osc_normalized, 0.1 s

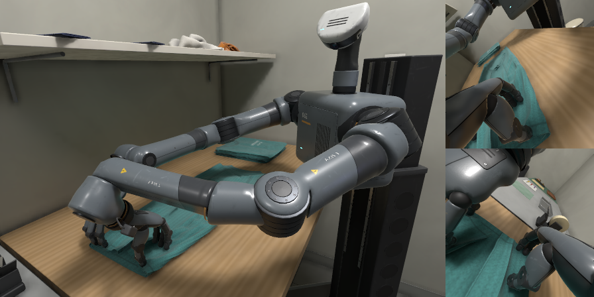R 732 47 823, 0 0 -100, 64 76 0, 51, tips 17 13 124, 27 80 125, 6 81 125, -16 81 121. L 611 142 823, -1 0 -100, 64 76 -1, 52, tips 17 -13 124, 27 -80 124, 6 -81 124, -16 -81 121. Base. Camera 499 672 1251, -13 -94 -31, -99 14 -3

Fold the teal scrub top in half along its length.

[0.000, 0.000, -0.010, 0.000, 0.000, 0.000, -0.07, 0.000, 0.000, 0.000, 0.000, 0.000, 0.000, 0.000, 0.000, 0.000, 0.000, 0.000, 0.000, 0.001, 0.000, -0.010, 0.000, 0.000, 0.000, -0.08, 0.000, 0.000, 0.000, 0.000, 0.000, 0.000, 0.000, 0.000, 0.000, 0.000, 0.000, 0.000, 0.000, 0.000, 0.000]
